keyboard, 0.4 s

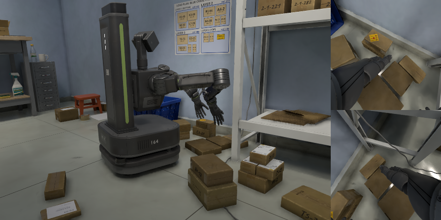R 326 427 1661, -10 63 77, 60 66 -46, 32, tips 57 73 73, 28 113 88, 5 122 93, -18 114 89, -40 96 77. L 287 427 1737, 57 63 -52, 3 -66 -75, 31, tips 58 -74 73, 27 -113 88, 5 -122 93, -18 -114 89, -40 -96 77. Base. Camera 673, -1 22 97, 100 3 0

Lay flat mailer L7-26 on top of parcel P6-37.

R> d45 f51 w5 L> d45 f51 w5
